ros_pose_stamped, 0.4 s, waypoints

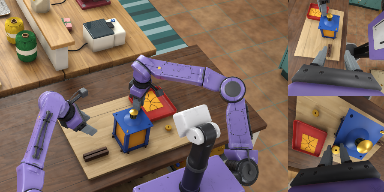R 528 -78 156, 0 0 -100, -56 83 0, 26. L 429 185 261, -2 -63 -77, -100 3 0, 56. Camera -581 657 1566, 58 -39 -71, -47 -88 10
right_pose: {position: {x: 0.5284, y: -0.0775, z: 0.1564}, orientation: {x: -0.295, y: 0.955, z: -0.001, w: 0.000}}
right_gripper: {position: 0.0258}
left_pose: {position: {x: 0.4286, y: 0.1850, z: 0.2605}, orientation: {x: 0.656, y: -0.675, z: 0.234, w: 0.242}}
left_gripper: {position: 0.0561}

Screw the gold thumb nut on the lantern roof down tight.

right_pose: {position: {x: 0.5287, y: -0.0775, z: 0.1563}, orientation: {x: -0.273, y: 0.962, z: -0.001, w: 0.000}}
right_gripper: {position: 0.0125}
left_pose: {position: {x: 0.4284, y: 0.1851, z: 0.2605}, orientation: {x: 0.656, y: -0.675, z: 0.234, w: 0.242}}
